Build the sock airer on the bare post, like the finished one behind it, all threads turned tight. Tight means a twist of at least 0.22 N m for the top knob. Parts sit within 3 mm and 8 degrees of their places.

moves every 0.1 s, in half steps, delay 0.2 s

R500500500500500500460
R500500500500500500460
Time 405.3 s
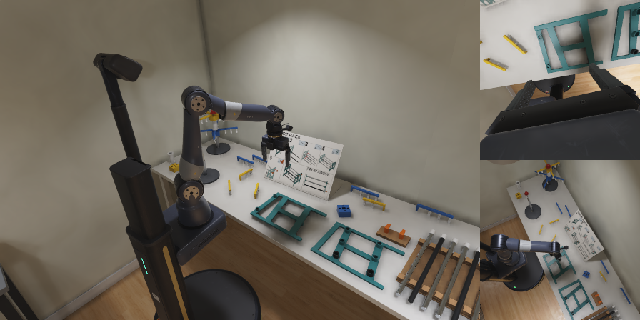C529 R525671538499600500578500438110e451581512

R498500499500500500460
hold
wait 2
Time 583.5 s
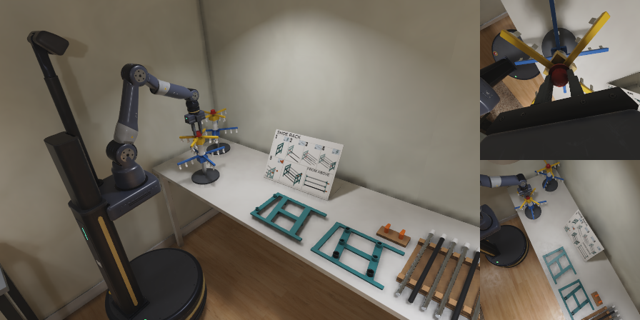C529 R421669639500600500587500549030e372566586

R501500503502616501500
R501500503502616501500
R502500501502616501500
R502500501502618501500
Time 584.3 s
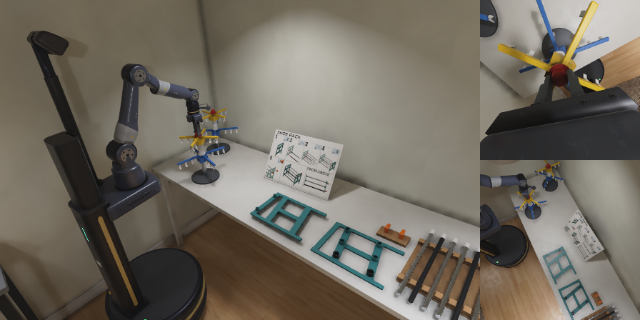C529 R421670639499600499530500405030e372566587

R502500501502616501500
R502500501502618501500
R502500501503616499500
R503500499501616498500
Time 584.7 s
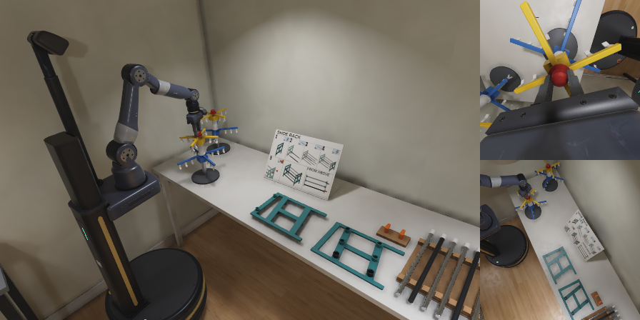C529 R421670639499600499445499416030e372567587

R503500499500616500500
R503500499503616499500
R501500498501616498500
R501500498500608500500
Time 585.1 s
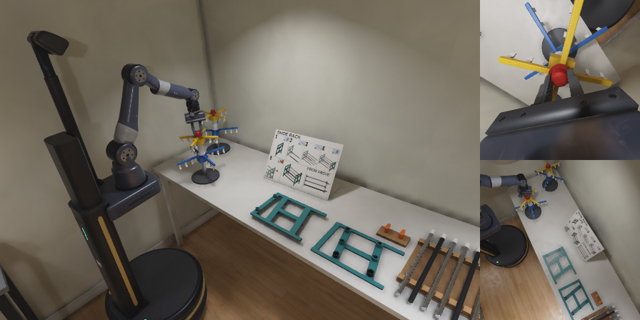C529 R421670639499600500401499490030e372566587

R501500498500568500500
R501500498500524500500
hold
hold
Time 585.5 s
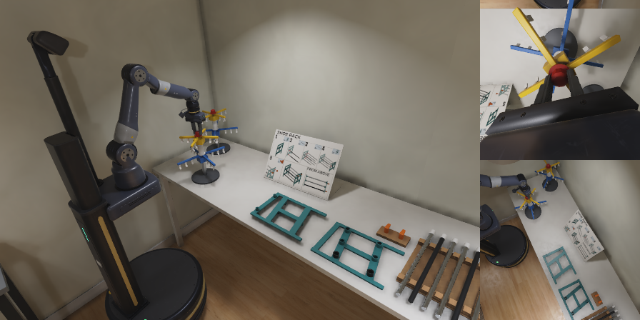C529 R421670639499600500413499550030e372566586

R501500498500500500510
hold
hold
hold
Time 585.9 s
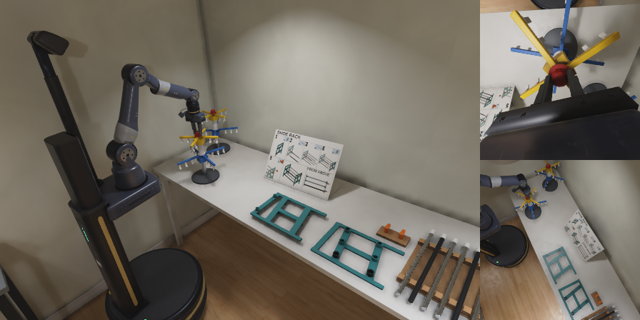C529 R422670639499600500414499551039e372566587

R498498499500492500500
R498498499500450500500
R501498498501406498500
R501498498501388498500
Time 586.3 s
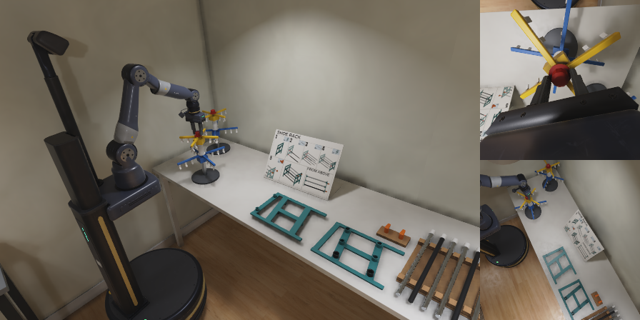C529 R421670639499600500410499544040e372566587

R499500497500384500500
R498500499500382500500
R501500498500384500500
R501498498500384500500
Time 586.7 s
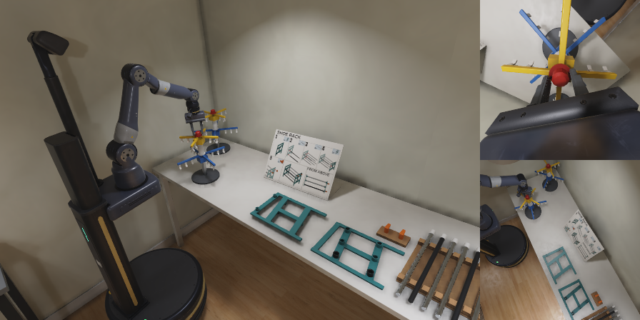C529 R421670639500600500407500462040e372566587

R501498498500384500500
R498498499501386498500
R499500497501384498500
R499500497500382500500
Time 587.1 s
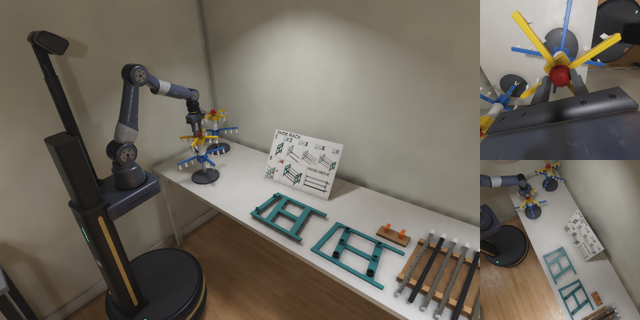C529 R422670639499600500470500404040e372566586

R501500498500384500500
R501498498500384500500
R501498498498384499500
R500500500501386498500
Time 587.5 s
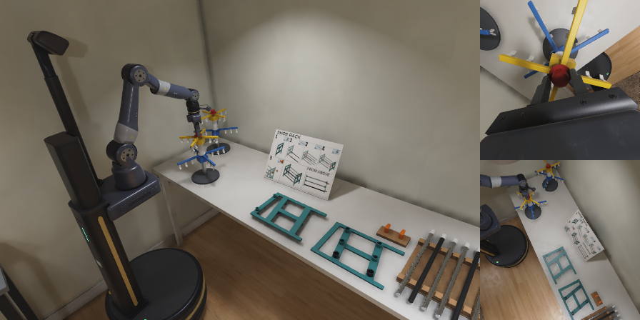C529 R422670639499600501556501417040e372566586

R498500499501384498500
R499498497500382500500
R499498497500382500500
R501500498501384498500
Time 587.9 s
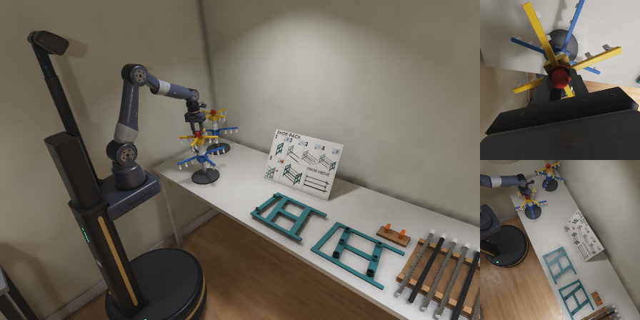C529 R421670639500600500600500490040e372566587

R501498498501386498500
R501498498498384499500
R501500498498382499500
R498500499500384500500
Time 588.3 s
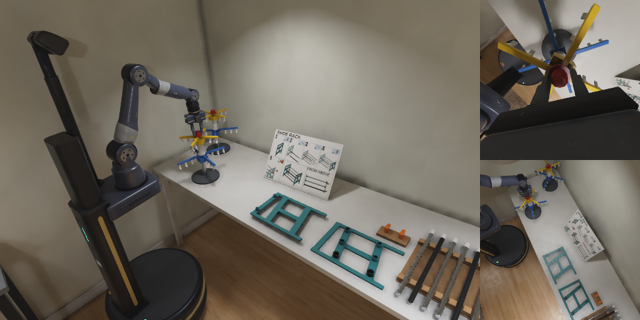C529 R422670639500600500571500571040e372566587

R498498499500384500500
R499498497501384498500
R501500498501390498460
R501498498500432500500
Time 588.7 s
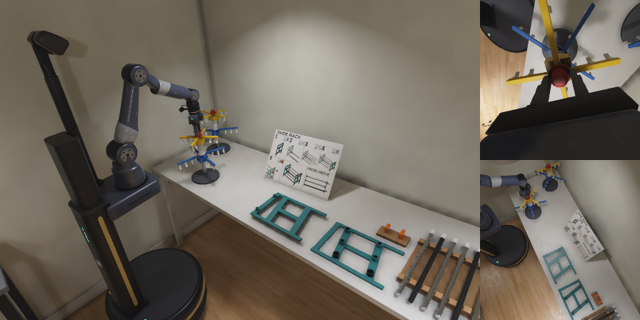C529 R421670639500600500489500599040e372566587

hold
hold
R500498500502508501500
R500498500502548501500
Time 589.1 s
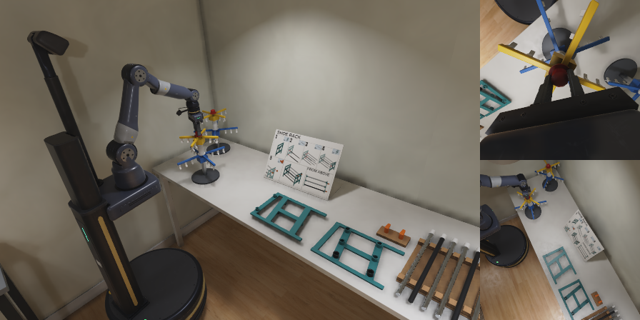C529 R422670639500600500451500587031e372566587

R500500500500594500500
R500500500502614501500
R500500500502616501500
R500500500502618501500
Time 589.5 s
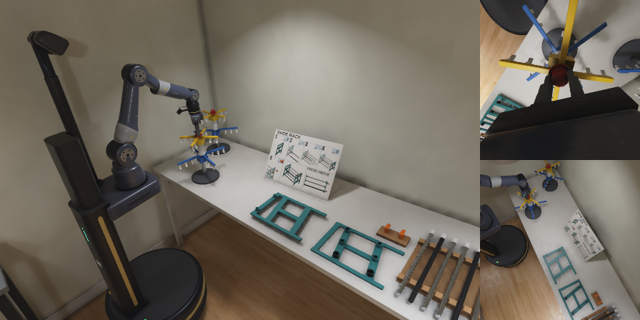C529 R422670639500600500495500600031e372566587

R500500500502618501500
R499500502502616501500
R499500502502618501500
R499500502502618501500
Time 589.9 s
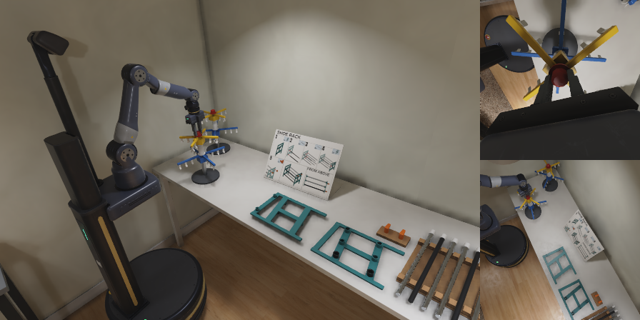C529 R421670639500600500574500567031e372566587

R499500502502616501500
R501500503502616501500
R501500503502618501500
R501500503502616501500
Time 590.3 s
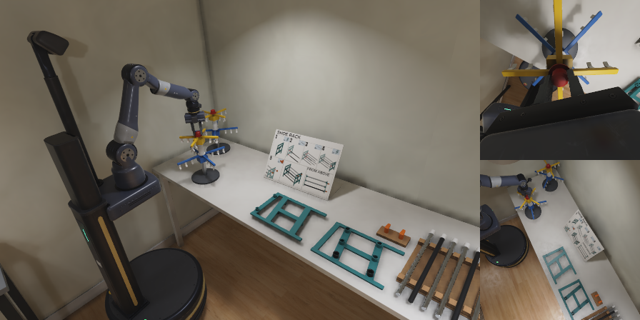C529 R421670638499600499599500484031e372567587

R501500503503616499500
R502500501503616499500
R502500501502616501500
R502500501502616501500
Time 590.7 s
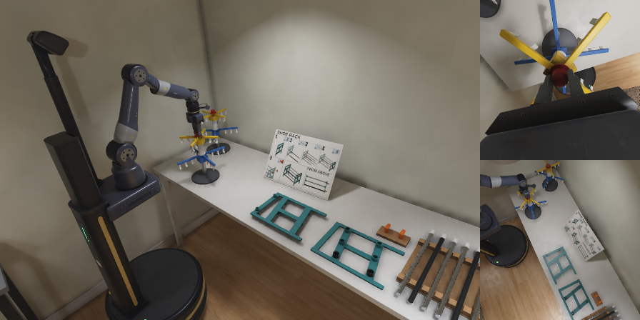C529 R421670639500600500550500413031e372566587

R502500501502616501500
R502500501502616501500
R502500501502616501500
R503500499502616501500
